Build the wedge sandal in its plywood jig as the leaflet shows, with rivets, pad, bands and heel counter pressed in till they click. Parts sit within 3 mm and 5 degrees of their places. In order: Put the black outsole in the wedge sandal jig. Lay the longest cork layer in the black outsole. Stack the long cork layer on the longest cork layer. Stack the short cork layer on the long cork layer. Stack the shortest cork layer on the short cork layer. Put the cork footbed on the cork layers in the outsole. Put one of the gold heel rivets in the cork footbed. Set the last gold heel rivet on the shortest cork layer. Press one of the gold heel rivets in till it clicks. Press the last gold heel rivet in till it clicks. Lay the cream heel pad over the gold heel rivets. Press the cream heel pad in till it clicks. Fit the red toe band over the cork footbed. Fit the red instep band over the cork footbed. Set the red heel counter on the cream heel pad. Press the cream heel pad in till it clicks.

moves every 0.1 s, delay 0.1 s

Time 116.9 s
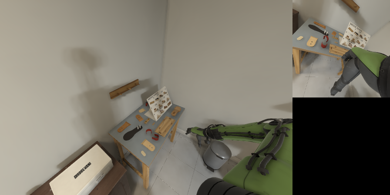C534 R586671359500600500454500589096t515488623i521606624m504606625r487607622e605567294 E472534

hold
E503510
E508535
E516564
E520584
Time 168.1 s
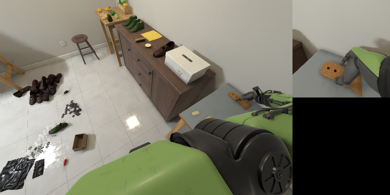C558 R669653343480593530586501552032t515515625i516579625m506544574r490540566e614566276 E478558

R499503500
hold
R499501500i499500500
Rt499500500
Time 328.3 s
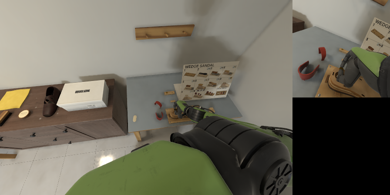C558 R548666324479598505499495600002t518533607i519557608m507544564r490543557e611588255 E478558

hold
hold
hold
R501503495499501500500
R501507490498502499500
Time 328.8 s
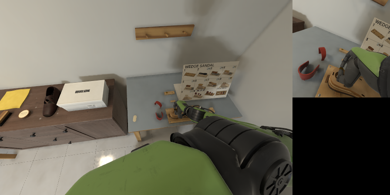C558 R548666324479598505499495600002t518533607i519557608m507544564r490543557e611588255 E478558

R501507492
R500505497
R500503500
hold
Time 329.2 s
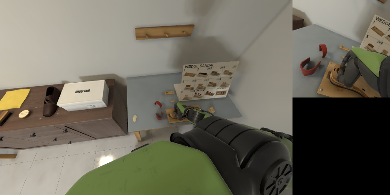C558 R549668322480598504500496600002t518533607i519557608m507544564r490543557e609590251 E478558

hold
hold
hold
R500501500
R500503500500500500500
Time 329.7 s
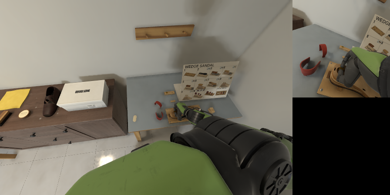C558 R549668322480598504500496600002t518533607i519557608m507544564r490543557e609591251 E478558

R499503500e500504500
R499504500e501504502
R500505500e501504501
R500500501
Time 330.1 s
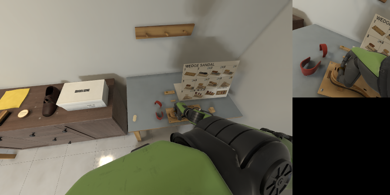C558 R548668322479598504500496600002t518534606i519558608m507544564r490543557e609590251 E478558

hold
hold
hold
hold
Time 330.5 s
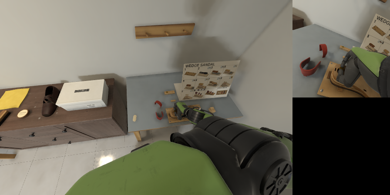C558 R548667322480598504500496600002t518534606i519558608m507544564r490543557e610590252 E478558

hold
R500502500
hold
R500503499
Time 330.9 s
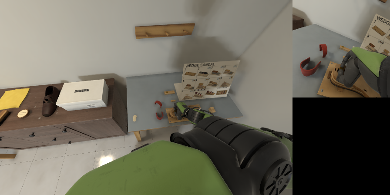C558 R548667322479598504500496600002t518534606i519558608m507544564r490543557e610590252 E478558

R501505500
R501506500e499505498
R501507500e500505499
R501500501500500500500e499499499
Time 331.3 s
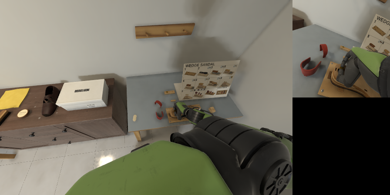C558 R548667323479598504500495600002t518534605i519559608m507544564r490543557e610590252 E478558

Re498498497
hold
hold
R500501499
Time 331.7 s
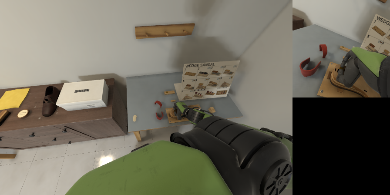C558 R548667322479598504500496600002t518534606i519558608m507544564r490543557e609590251 E478558

R500500500
R500497500e500497499
R500494499e499494499
hold
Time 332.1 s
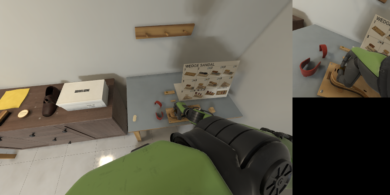C558 R548668322479598504500496600002t518534606i519558608m507544564r490543557e609591251 E478558

R500498500
hold
hold
hold
